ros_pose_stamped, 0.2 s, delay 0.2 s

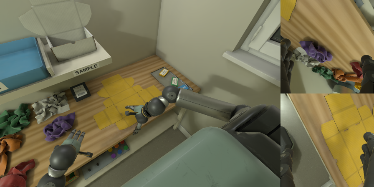R 445 -189 172, 42 30 -86, 88 -34 32, 126, tips 0 -75 145, 23 74 147, 0 74 147, -23 74 147. L 472 139 166, 53 8 -84, -61 73 -31, 126, tips 0 76 145, 23 -74 147, 0 -74 147, -23 -74 147. Base. Head -32 50. Camera 118 -33 825, 55 -34 -76, -53 -85 0
right_pose: {position: {x: 0.4453, y: -0.1892, z: 0.1717}, orientation: {x: 0.772, y: 0.575, z: 0.269, w: 0.007}}
right_gripper: {position: 0.1261}
right_thumb: {thumb_x: 0.0000, thumb_y: -0.0753, thumb_z: 0.1451}
right_index: {index_x: 0.0230, index_y: 0.0736, index_z: 0.1467}
right_middle: {middle_x: 0.0000, middle_y: 0.0736, middle_z: 0.1467}
right_ring: {ring_x: -0.0230, ring_y: 0.0736, ring_z: 0.1467}
left_pose: {position: {x: 0.4721, y: 0.1390, z: 0.1661}, orientation: {x: -0.365, y: 0.888, z: -0.065, w: 0.272}}
left_gripper: {position: 0.1261}
left_thumb: {thumb_x: 0.0000, thumb_y: 0.0757, thumb_z: 0.1449}
left_index: {index_x: 0.0230, index_y: -0.0740, index_z: 0.1466}
left_middle: {middle_x: 0.0000, middle_y: -0.0740, middle_z: 0.1466}
left_ring: {ring_x: -0.0230, ring_y: -0.0740, ring_z: 0.1466}
base: {forward: 0.0000, left: 0.0000, turn_left: 0.000}
head: {pan: -0.554, tilt: 0.870}

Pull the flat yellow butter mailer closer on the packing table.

right_pose: {position: {x: 0.4457, y: -0.1942, z: 0.1706}, orientation: {x: 0.773, y: 0.575, z: 0.270, w: 0.005}}
left_pose: {position: {x: 0.4727, y: 0.1338, z: 0.1668}, orientation: {x: -0.364, y: 0.888, z: -0.062, w: 0.273}}
base: {forward: 0.0145, left: -0.0949, turn_left: 0.015}
